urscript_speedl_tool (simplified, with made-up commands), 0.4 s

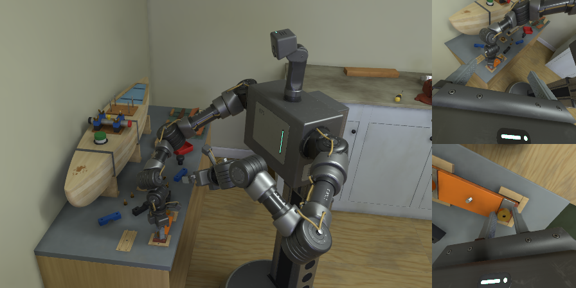R -198 1234 1271, 0 100 0, 49 0 -87, 34. L -19 785 1080, -38 57 73, 89 3 45, 110. Base. Camera 1273, 2 52 85, 100 -4 0

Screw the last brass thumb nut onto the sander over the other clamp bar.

right: speedl(in_tool([0.001, 0.003, -0.001, 0.01, 0.01, -1.97]), a=5)
right: rq_move(176)
left: speedl(in_tool([0.000, 0.000, 0.000, 0.00, 0.00, 0.00]), a=5)
left: rq_move(0)
set_base([0.000, 0.000, 0.000])
